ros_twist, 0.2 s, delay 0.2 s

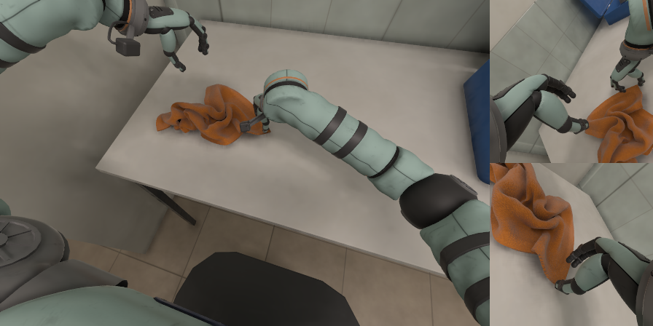R 527 121 36, 0 0 -100, 85 52 0, 36, tips 12 15 105, 18 63 106, 3 64 105. L 510 264 216, 14 -8 -99, -86 48 -16, 44, tips 12 -11 105, 18 -67 105, 3 -68 105. Base. Head 18 50. Camera 173 26 491, 43 20 -88, 30 -95 -7

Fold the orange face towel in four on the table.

right_twist: {linear: {x: 0.000, y: 0.000, z: -0.017}, angular: {x: 0.00, y: 0.00, z: 0.00}}
right_gripper: {position: 0.036}
right_thumb: {thumb_x: 0.000, thumb_y: 0.000, thumb_z: 0.000}
right_index: {index_x: 0.000, index_y: 0.000, index_z: 0.000}
right_middle: {middle_x: 0.000, middle_y: 0.000, middle_z: 0.000}
left_twist: {linear: {x: 0.089, y: 0.039, z: -0.076}, angular: {x: 0.04, y: 0.11, z: 0.19}}
left_gripper: {position: 0.044}
left_thumb: {thumb_x: 0.000, thumb_y: 0.000, thumb_z: 0.000}
left_index: {index_x: 0.000, index_y: 0.000, index_z: 0.000}
left_middle: {middle_x: 0.000, middle_y: 0.000, middle_z: 0.000}
cmd_vel: {linear: {x: 0.000, y: 0.000}, angular: {z: 0.00}}
head: {pan: 0.00, tilt: 0.00}
